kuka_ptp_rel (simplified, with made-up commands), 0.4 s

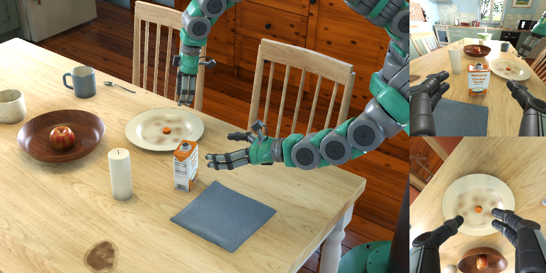R joints 1 19 -3 11 3 23 -90, 823 -176 128, 20 1 -98, -5 100 0, 49, tips 0 -34 145, 12 32 147, -12 33 147. L joints 5 14 21 28 95 14 -77, 770 164 157, 76 -59 -27, -61 -79 0, 104, tips 0 62 146, 12 -59 147, -12 -60 147. Camera 1045 1355 1011, -16 -82 -56, -98 19 0

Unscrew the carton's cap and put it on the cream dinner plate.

END
